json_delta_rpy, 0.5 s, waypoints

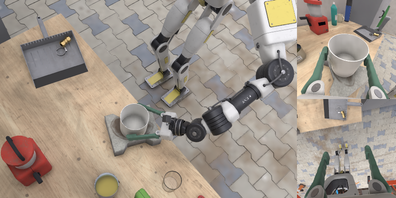R 483 -172 429, 0 0 -100, 0 -100 0, 124. L 697 380 122, 53 -76 -37, -82 -57 0, 124. Camera 1036 712 1254, -35 -30 -89, -77 63 9

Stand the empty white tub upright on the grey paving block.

{"right": {"position": {"x": 0.1, "y": 0.0, "z": -0.1}}, "left": {"position": {"x": -36.8, "y": 52.8, "z": 36.4}}}
